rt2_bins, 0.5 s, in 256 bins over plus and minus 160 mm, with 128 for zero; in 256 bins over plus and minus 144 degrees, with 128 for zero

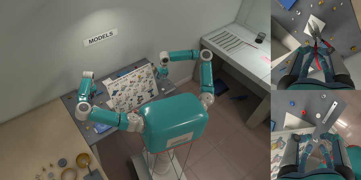R 408 -105 199, -1 0 -100, -100 3 1, 32, tips 0 -23 123, 24 0 123, 0 23 123, -23 0 123. L 453 459 146, -1 0 -100, -36 93 1, 7, tips 0 10 122, 11 0 122, 0 -10 122, -10 0 122. Base. Camera -648 523 1474, 60 -23 -77, -34 -94 2

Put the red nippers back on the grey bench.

0 128 128 128 128 128 128 189 128 128 128 128 128 128 128 128 128 128 128 128 139 180 106 129 129 145 255 128 128 128 128 128 128 128 128 128 128 128 128 128 128 128
